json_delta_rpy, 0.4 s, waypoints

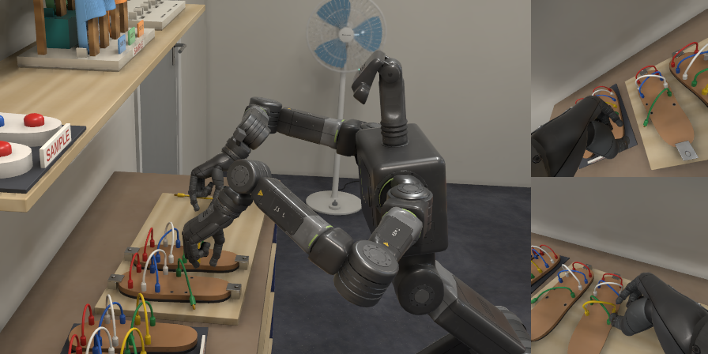R 514 28 152, 7 46 -88, 99 -15 0, 9, tips 15 30 124, 15 64 126, 6 43 74, -10 40 66, -21 39 60. L 505 316 151, -8 -5 -100, -100 -5 8, 10, tips 15 -30 124, 15 -65 125, 6 -43 74, -10 -41 66, -21 -39 59. Base. Camera 469 1746 911, -6 -93 -37, -100 5 3

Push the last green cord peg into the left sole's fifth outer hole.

{"right": {"position": {"x": 0.0, "y": 0.4, "z": 0.1}, "grip": 0.09, "thumb": {"thumb_x": -0.1, "thumb_y": 0.1, "thumb_z": 0.0}, "index": {"index_x": -0.2, "index_y": -0.3, "index_z": 0.0}, "middle": {"middle_x": -0.1, "middle_y": 0.1, "middle_z": -0.1}, "ring": {"ring_x": 0.0, "ring_y": 0.0, "ring_z": -0.2}, "little": {"little_x": 0.2, "little_y": 0.1, "little_z": 0.1}}, "left": {"position": {"x": 19.5, "y": -36.3, "z": -72.2}, "rotation": {"roll": 24.9, "pitch": 1.2, "yaw": 10.3}, "thumb": {"thumb_x": 0.1, "thumb_y": 0.6, "thumb_z": 0.0}, "index": {"index_x": 0.0, "index_y": 0.2, "index_z": -0.2}, "middle": {"middle_x": -0.1, "middle_y": 0.0, "middle_z": -0.3}, "little": {"little_x": 0.2, "little_y": 0.1, "little_z": -0.1}}}
